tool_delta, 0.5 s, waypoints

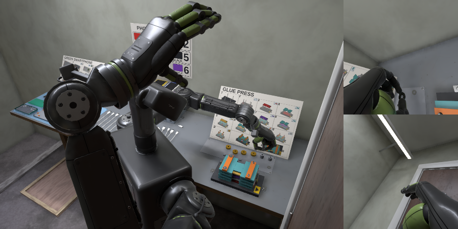R 29 150 422, 72 39 58, 33 -92 22, 96, tips 15 -12 123, 21 106 124, 4 106 125, -13 107 122, -28 104 102. L 388 797 869, 0 100 1, -100 0 0, 4, tips 18 -32 107, 18 -59 108, 7 -43 69, -10 -41 61, -21 -40 56. Base. Camera 920, -2 55 83, 100 4 0

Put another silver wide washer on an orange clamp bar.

R500500499t500500500 L610580479500501500496t500497498i501504498m500500500r500500500l500500500 B500500500
